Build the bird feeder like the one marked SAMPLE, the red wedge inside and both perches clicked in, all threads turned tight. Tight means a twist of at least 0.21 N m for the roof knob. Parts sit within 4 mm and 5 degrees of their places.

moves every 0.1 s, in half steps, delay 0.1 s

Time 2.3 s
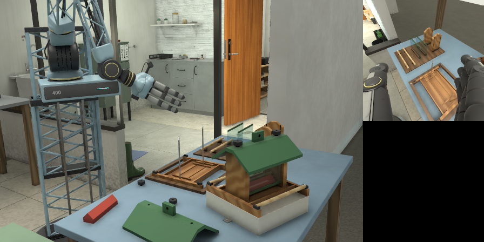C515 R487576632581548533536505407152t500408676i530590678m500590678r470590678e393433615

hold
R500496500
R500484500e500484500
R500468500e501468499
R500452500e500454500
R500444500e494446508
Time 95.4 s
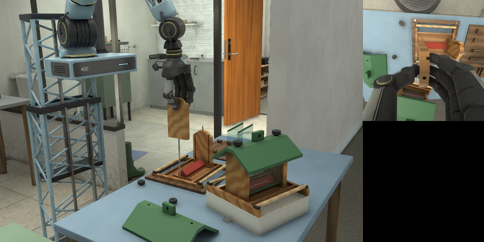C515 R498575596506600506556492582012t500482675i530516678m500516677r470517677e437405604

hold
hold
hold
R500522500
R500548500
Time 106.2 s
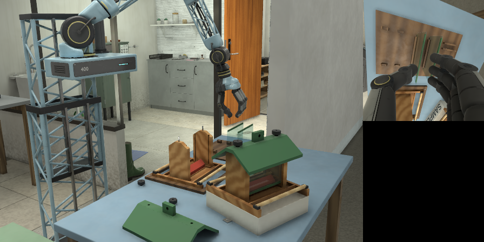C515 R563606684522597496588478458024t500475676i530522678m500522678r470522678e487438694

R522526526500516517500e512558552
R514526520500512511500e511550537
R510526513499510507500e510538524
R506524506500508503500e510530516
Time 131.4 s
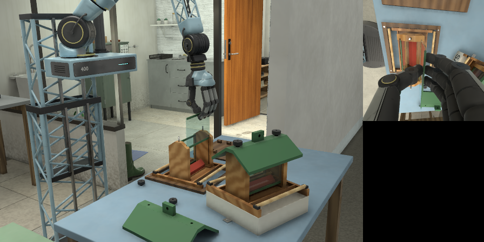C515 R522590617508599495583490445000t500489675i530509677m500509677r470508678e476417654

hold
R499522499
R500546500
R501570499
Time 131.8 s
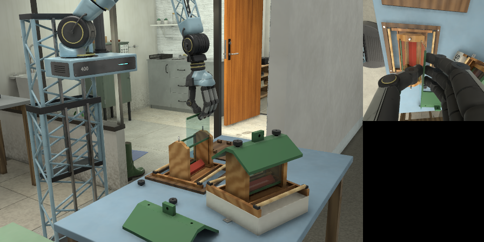C515 R522591617509599495583490445000t500489675i530509677m500509677r470508678e476418653

R501578499
R499582501
R499578501
R500568500
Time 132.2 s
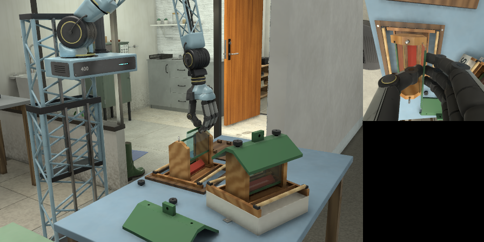C515 R522606617508600495583490445000t500489675i530509677m500509677r470508678e485428645

R500552500
R499528501
R499510499
hold
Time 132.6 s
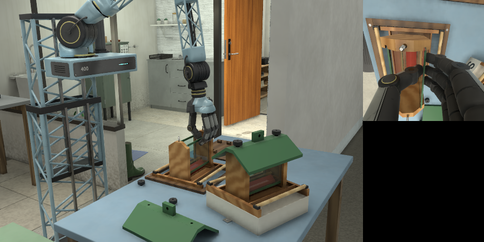C515 R522617618508600495583490445000t500489675i530509677m500509677r470508678e490436638

hold
hold
R500500500
R500504500
R500508500
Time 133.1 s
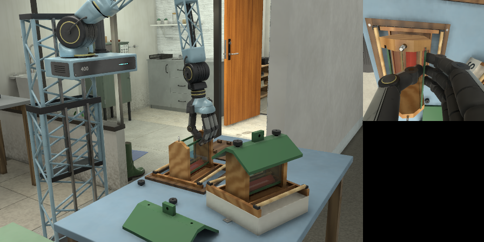C515 R522618618509599495583490445000t500489675i530509677m500509677r470508678e490436637

R499508499
R499508499
R499508499
R500506500i500483492m500485493
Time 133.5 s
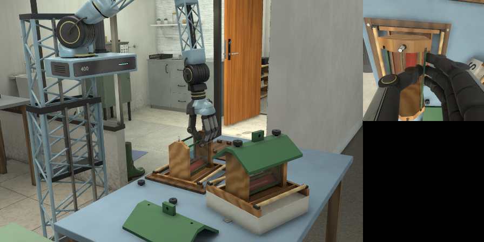C515 R522619618509599495583490445000t500489675i530509677m500509677r470508678e491438636

R500500500
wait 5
R500498500t500524487i500486494m500488495r500485493
Rt500509496i500495498m500495498r500494498
Rt500499500i500501500m500501500r500501500
R500496500
R500480500
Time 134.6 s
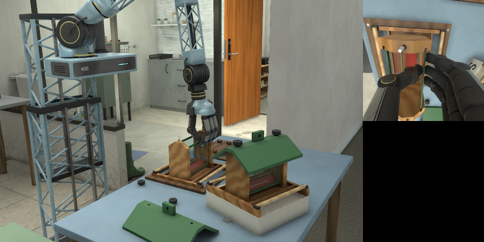C515 R522619618509599495583490445000t500487675i530510678m500510678r470509678e491438636

R500458500t500500499i500501500m500501500r500501500
R497434500t500498500i500502500m500502500r500502500
R499420501t500494500i500506500m500507500r500508500
R500428500t500493500
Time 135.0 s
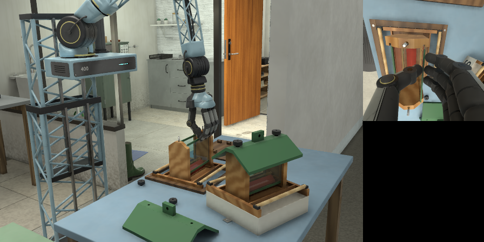C515 R522610617509599495583490445003t500485675i530512678m500512678r470511678e487432640

R500448500t500496500
R499474499i500502500r500502500
R500492500
R500500500i500501500
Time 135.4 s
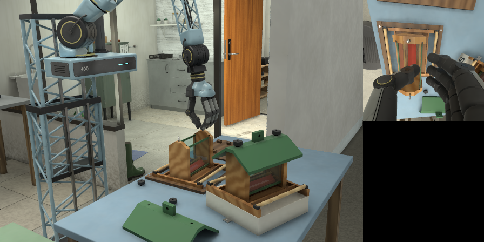C515 R522601617509599495583490445014t500480675i530517678m500517678r470518678e481424646

hold
hold
Rt500496502i500506502m500504501r500506502
Rt500479507i500522505m500521506r500530506
Rt500457508i500572500m500547506r500559503
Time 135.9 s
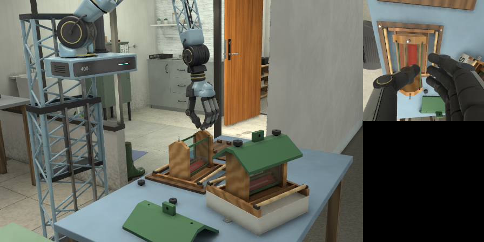C515 R522601617509599495583490445015t500480676i530518678m500518678r470519679e482424647

Rt500439501i500583489m500561500r500582488
Rt500445494i500570481m500552494r500568481
Rt500463492m500531493
Rt500481494i500517490r500517490
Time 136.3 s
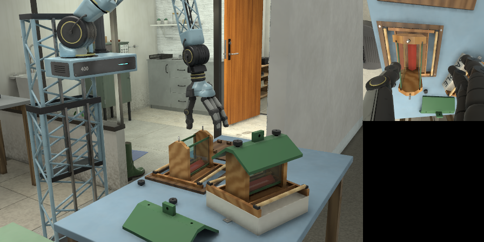C515 R522601617509599495583490445128t500426682i530600674m500577682r470598675e482424647

Ri500514489r500515489
Ri500511491r500512490
R497490491501506496500t500502499m500497500
R493472479503516489500t500506500m500493500
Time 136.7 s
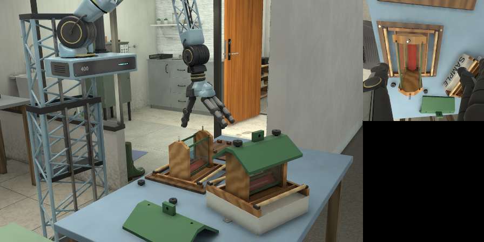C515 R522601618509599495583490445152t500408676i530621660m500590678r470621660e482424647

R487466470503520483500t500509500m500490500
R489476472502516484500t500510499m500490499
R490492479501510487500t500510499m500490499
R494500483500508489500t500508500m500490500
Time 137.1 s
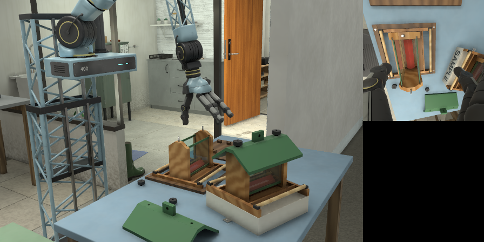C515 R520595612518598494575483436136t500419676i530624657m500578678r470620661e472418632

R493498482499510487500t500507500m500490500
R492496480500510486500t500506500m500489500
R492496483501510487500t500507499m500489500
R493498482501508487500t500507499m500489500
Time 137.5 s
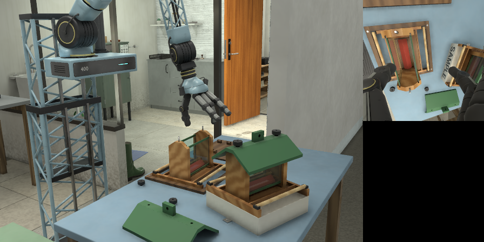C515 R519595609525597492569477432117t500426676i530624657m500567678r470620661e467417619

R493498482499508487500t500508499m500489500
R493498482500510486500t500508500m500488500
R493498479502512484500t500509500m500488500e457518419
R489502472502516482500t500509500m500488500e454524413
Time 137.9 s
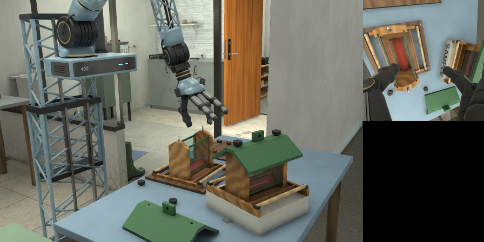C515 R518594605533594490562471428095t500435676i530624657m500553678r470620661e459419604

R487502467502518479500t500510500m500488500e454530413
R487504467502518476500t500509500m500488500e455534415
R489504466503518475500t500509500m500488500e461534426
R485506459506524475500t500510500m500489500e459536430
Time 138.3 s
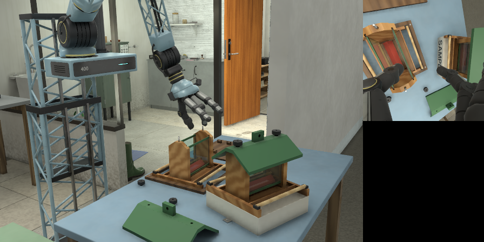C515 R517594599544589486549463421071t500445676i530624657m500539678r470620661e451424588

R478510432516540473500t500511500m500495500e447540423
R471516405526556472500t500512500m500496500e440540422
R468520391533566476500t500512500e433540423
R468520394534570483500t500512500e428538430
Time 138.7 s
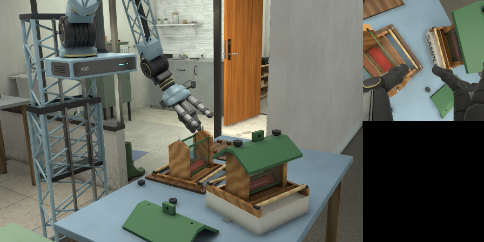C515 R512596583556581481513468406048t500458676i530624657m500529678r470620661e438433570

R470520395531572492500t500501500m500497500e435528446
R468520391527572496500t500509498i500497503m500484496r500502498e455520466
R471520391521570496500t500502500i500501500m500501500r500504496e476514479
R471520391513566496500t500505500m500504501e489516483
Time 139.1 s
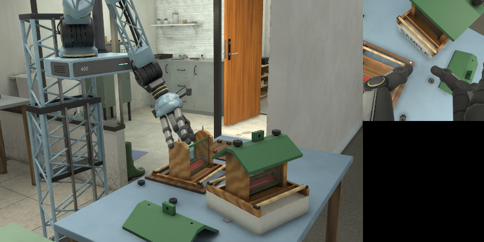C515 R506600564551582473470488405037t500464676i530624657m500524677r470620661e429437563

R468520388504560493500t500502501r500505496e486526477
R465522388497548491500
R465524388496526496500r500505496
R467524387t500501500r500504496
